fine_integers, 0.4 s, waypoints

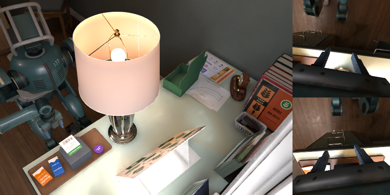R 349 -133 81, 0 1 -100, -14 99 1, 74. L 342 136 101, -1 0 -100, 11 99 0, 62. Base. Camera 1137 -282 1136, -45 48 -75, 69 72 5
34925,-13255,8073,-2146,31328,109,7426,34176,13554,10052,-1756,-31276,51,6201,0,0,0

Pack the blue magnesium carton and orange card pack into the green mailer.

34907,-13269,8078,-2146,31326,106,7426,34170,13540,10043,-1755,-31279,54,6201,-588,-5280,-47
